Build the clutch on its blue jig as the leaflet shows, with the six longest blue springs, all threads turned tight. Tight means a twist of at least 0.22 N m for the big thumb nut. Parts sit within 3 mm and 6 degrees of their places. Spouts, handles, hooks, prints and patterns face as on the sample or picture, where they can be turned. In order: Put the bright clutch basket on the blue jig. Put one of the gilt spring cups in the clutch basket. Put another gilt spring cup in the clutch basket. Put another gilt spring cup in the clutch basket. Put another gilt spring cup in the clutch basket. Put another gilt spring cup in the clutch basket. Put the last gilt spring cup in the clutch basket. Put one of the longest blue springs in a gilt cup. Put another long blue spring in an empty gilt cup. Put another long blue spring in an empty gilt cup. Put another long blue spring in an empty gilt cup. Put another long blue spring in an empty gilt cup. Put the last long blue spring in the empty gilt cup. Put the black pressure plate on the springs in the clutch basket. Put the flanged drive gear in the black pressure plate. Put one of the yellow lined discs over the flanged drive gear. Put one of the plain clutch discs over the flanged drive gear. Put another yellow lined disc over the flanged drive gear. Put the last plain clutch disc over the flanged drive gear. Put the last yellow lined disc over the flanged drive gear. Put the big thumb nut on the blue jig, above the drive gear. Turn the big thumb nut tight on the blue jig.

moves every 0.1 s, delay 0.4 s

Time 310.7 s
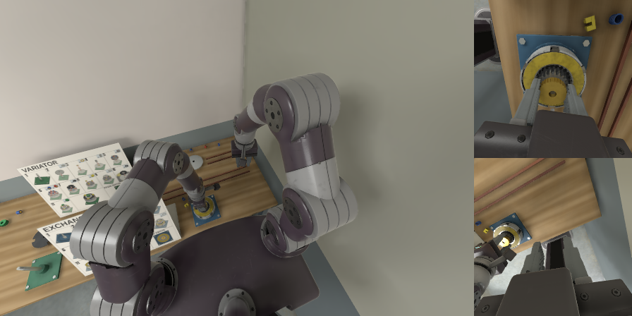C555 R507651346500600500600500508032e525542301 L458706321500600500490500600037e456581304

L500499499500553500500
L500499499500553500500
L500499500500553499500
L500499500500552499500
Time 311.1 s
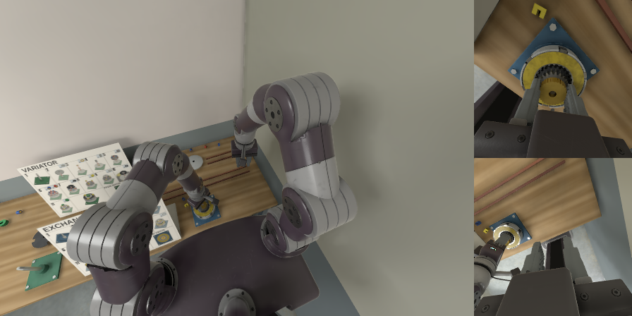C555 R507651346500600500600500508032e525541301 L458706321500600500566500575037e455581303

L500499500500553500500
L500499500500553500500
Re500499500 L500499500500554499500e499501498
L500499500500553499500
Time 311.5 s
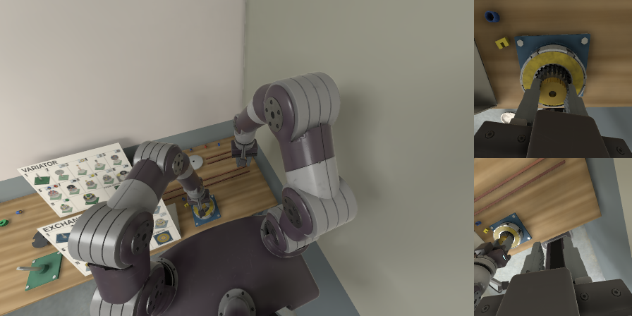C555 R507651346500600500600500508032e524541301 L458706321500600500600500504037e456581303

L500499499500553499500
L500499499500553500500
L500499499500552500500
L500499499500553500500
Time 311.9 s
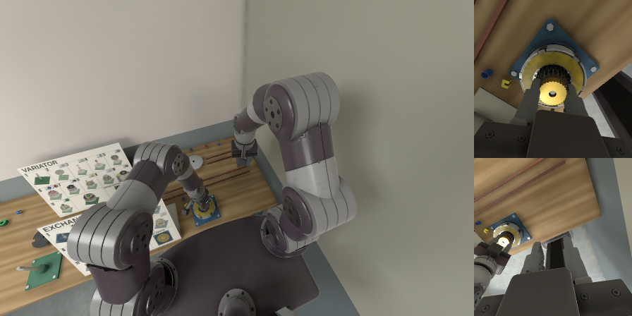C555 R507651346500600500600500508032e524541301 L458706321500600500571500430037e456581303

L500499499500554500500
L500499499500553500500
L500499499500554500500
Re500499500 L500499499500553500500e499501498
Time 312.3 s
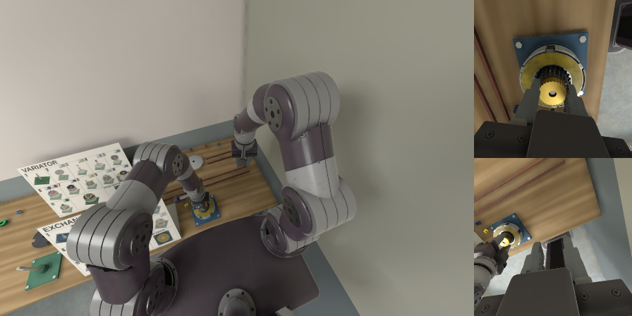C555 R507651346500600500600500508032e524541301 L458706321500600501498501400037e456581303

L500499499500553500500
L500499499500549500500
L500499499500531500500
hold
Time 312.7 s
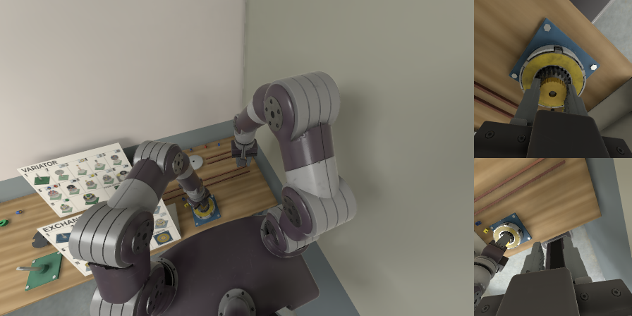C555 R507650346500600500600500508032e524541301 L458706321500600501426501433037e456581303

hold
L500499499500500500500
hold
L500499499500500500510
